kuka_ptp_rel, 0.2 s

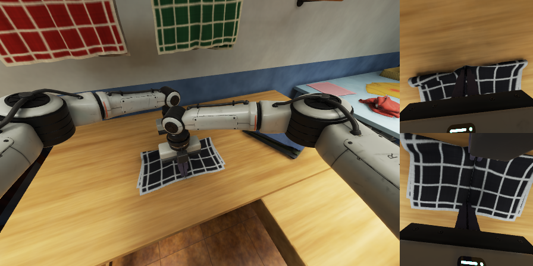R joints 91 -1 -103 77 93 -78 58, 444 63 814, 0 0 -100, 32 -95 0, 2. L joints 92 14 -107 60 100 -76 -116, 577 105 814, 1 0 -100, 33 -94 0, 6. Torso joints 311. Base. Head 0 42. Camera 153 0 1287, 74 0 -67, 0 -100 0

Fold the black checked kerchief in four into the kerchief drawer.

R: GRIP(0.0)
L: PTP_REL {A1 0.03, A2 0.16, A3 0.01, A4 0.31, A5 -0.07, A6 0.12, A7 0.12}
L: GRIP(0.8)
